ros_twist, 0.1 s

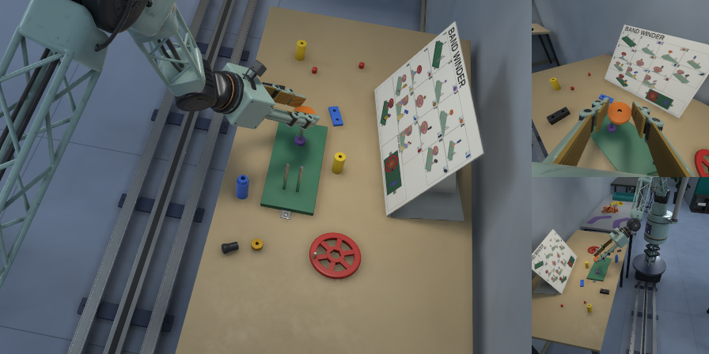R 881 523 160, 81 7 -58, 10 -100 1, 56. Base. Camera 336 -405 1331, 27 53 -80, 93 -37 7

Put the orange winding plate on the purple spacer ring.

twist: {linear: {x: 0.026, y: 0.042, z: -0.004}, angular: {x: -0.02, y: 0.02, z: 0.08}}
gripper: {position: 0.046}
cmd_vel: {linear: {x: 0.000, y: 0.000}, angular: {z: 0.00}}
